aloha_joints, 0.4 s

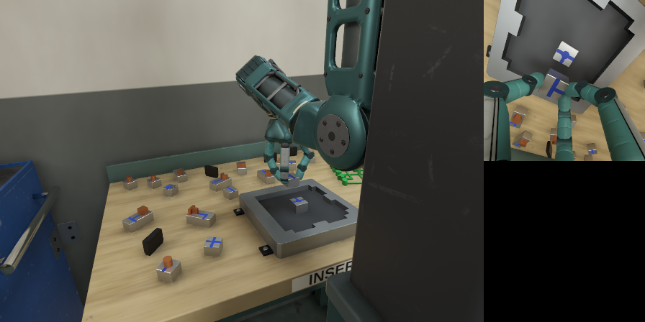R joints -11 -8 118 -42 -108 -98, 326 -21 97, 1 1 -100, -9 100 1, 21, tips 0 -39 152, 8 4 150, -8 5 150. Torso joints 842. Base. Camera -218 223 366, 90 -23 -36, -27 -96 -5
[-0.197, -0.147, 2.060, -0.728, -1.893, -1.706, 0.14, 0.000, -0.039, 0.152, 0.008, 0.004, 0.150, -0.008, 0.005, 0.150, 0.842, 0.000, 0.000, 0.000]

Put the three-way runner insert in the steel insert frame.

[-0.191, -0.153, 2.031, -0.731, -1.880, -1.684, 0.04, 0.000, -0.027, 0.149, 0.005, -0.003, 0.147, -0.005, -0.002, 0.147, 0.842, 0.000, 0.000, 0.000]
